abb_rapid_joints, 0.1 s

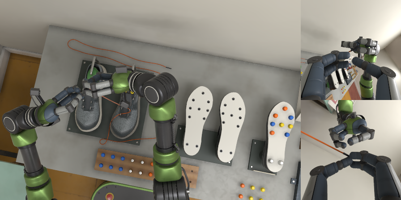R joints -17 43 84 46 -91 -89, 622 172 493, -26 97 -5, -58 -11 81, 0, tips 0 -5 129, 12 6 131, -12 4 130. L joints 20 11 106 123 -80 73, 599 175 465, 64 -76 4, -45 -34 82, 5, tips 0 11 129, 12 -10 131, -12 -11 130. Torso joints 674. Base. Camera 489 -66 1452, 13 4 -99, 19 -98 -1
T_ROB_R: MoveAbsJ [-16.9,43.1,83.9,46.2,-90.9,-89.2], vmax, fine, tool0;
T_ROB_R: g_MoveTo 0.0;
T_ROB_R: Set_thumb [0.0,-5.2,128.8];
T_ROB_R: Set_index [11.5,5.7,130.9];
T_ROB_R: Set_middle [-11.5,4.2,130.4];
T_ROB_L: MoveAbsJ [20.2,11.2,106.3,123.1,-79.8,73.1], vmax, fine, tool0;
T_ROB_L: g_MoveTo 4.6;
T_ROB_L: Set_thumb [0.0,11.3,129.5];
T_ROB_L: Set_index [11.5,-10.3,130.6];
T_ROB_L: Set_middle [-11.5,-10.5,130.3];
Set_torso [673.8];
Set_base [0.0,0.0,0.0];

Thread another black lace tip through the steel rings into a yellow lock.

T_ROB_R: Set_thumb [0.0,-4.0,128.3];
T_ROB_R: Set_index [11.5,2.9,128.8];
T_ROB_R: Set_middle [-11.5,3.0,129.8];
T_ROB_L: MoveAbsJ [19.6,17.9,96.5,127.6,-90.1,72.0], vmax, fine, tool0;
T_ROB_L: g_MoveTo 4.7;
T_ROB_L: Set_thumb [0.0,11.3,129.4];
T_ROB_L: Set_index [11.5,-10.4,130.6];
T_ROB_L: Set_middle [-11.5,-10.6,130.3];
Set_base [-0.1,0.0,0.0];
